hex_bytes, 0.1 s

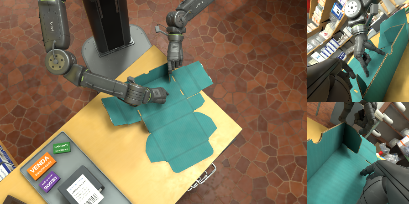R 25 1174 459, -3 100 6, 94 1 33, 61, tips 13 -10 103, 13 91 103, 5 37 62, -9 34 55, -18 33 50. L 83 1127 575, -2 94 -35, 5 35 93, 30, tips 13 -11 91, 13 -69 91, 5 -37 62, -8 -34 54, -18 -32 49. Base. Camera 1184, 1 94 35, 100 -1 0

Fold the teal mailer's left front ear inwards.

8008008008008008006B68008008008008008008008008008008008008008008007447CD7EA7AF8488BCD757FE7AE7E880E8557E78008007E280D8007EC800800800800800800
